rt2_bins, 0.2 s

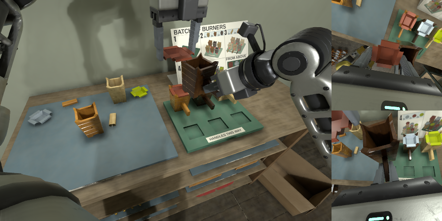R 471 77 1089, 37 59 -72, 84 -54 -2, 13. L 454 177 1176, -2 0 -100, 78 -62 -2, 77. Base. Head 26 45. Camera 113 36 1338, 63 32 -71, 45 -90 0

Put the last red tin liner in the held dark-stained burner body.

0 128 128 128 128 128 128 255 154 104 131 128 128 140 86 128 128 128 128 128
